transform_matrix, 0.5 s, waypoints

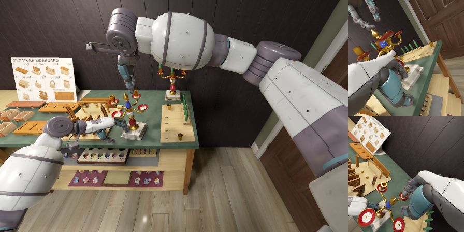R 790 -77 290, 1 0 -100, 99 -12 1, 31, tips 21 32 153, 34 83 155, 9 84 155. L 769 41 43, 13 -34 -93, -30 88 -36, 61, tips 22 -17 153, 30 -99 155, 6 -99 155. Base. Head -24 40. Camera 217 -35 561, 71 -32 -63, -41 -91 0
right matrix: 0.118 0.993 0.010 0.790 0.993 -0.118 -0.001 -0.077 0.000 0.010 -1.000 0.290; gripper: 0.031; thumb: 0.021 0.032 0.153; index: 0.034 0.083 0.155; middle: 0.009 0.084 0.155
left matrix: -0.946 -0.297 0.129 0.769 -0.323 0.884 -0.337 0.041 -0.014 -0.361 -0.932 0.043; gripper: 0.061; thumb: 0.022 -0.017 0.153; index: 0.030 -0.099 0.155; middle: 0.006 -0.099 0.155
base: 0.000 0.000 0.000
head: -0.422 0.690

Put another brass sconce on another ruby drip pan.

right matrix: -0.065 0.998 -0.004 0.740 0.998 0.065 0.002 -0.174 0.002 -0.004 -1.000 0.253
left matrix: -0.947 -0.304 0.100 0.769 -0.320 0.897 -0.305 0.041 0.003 -0.320 -0.947 0.026; gripper: 0.057; middle: 0.006 -0.091 0.155
